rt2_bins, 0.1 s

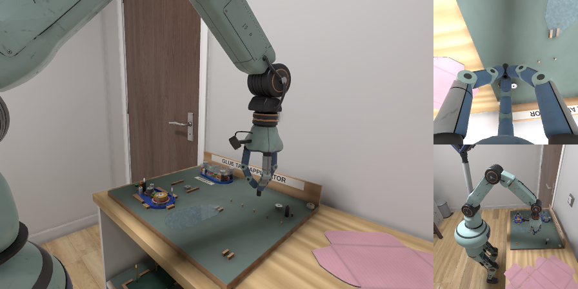R 492 -130 133, 0 0 -100, 67 74 0, 6, tips 0 -11 146, 9 5 146, -10 6 146. Base. Camera 15 -418 357, 72 66 -23, 68 -73 4

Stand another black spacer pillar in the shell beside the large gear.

0 119 145 128 128 128 128 255 128 128 128 128 128 128 128 128 128 128 128 128
